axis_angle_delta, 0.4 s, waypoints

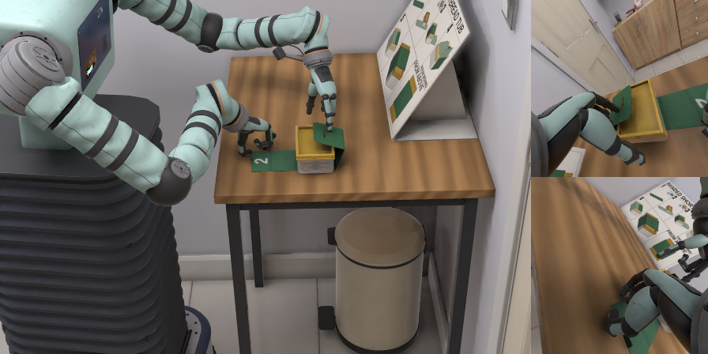R 379 133 798, 1 1 -100, 80 61 2, 15, tips 14 21 91, 14 59 92, 5 37 62. L 517 165 874, -12 -9 -99, -61 80 0, 51, tips 13 4 105, 13 -83 105, 5 -37 63. Base. Camera 689 -1441 1868, -15 80 -58, 99 15 -5

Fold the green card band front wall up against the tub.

right position: 0.1 0.0 -0.3; rotation: -0.82 0.51 -0.27 0.2; gripper: 1.5; thumb: 0.0 0.1 0.1; index: -0.1 0.2 0.2; middle: 0.0 -0.1 0.0
left position: -0.2 0.0 -0.1; rotation: -0.11 0.92 -0.38 0.1; gripper: 5.1; thumb: 0.1 0.0 -0.1; index: -0.1 0.1 0.0; middle: 0.1 0.0 0.0
base: 0.0 0.0 0.0
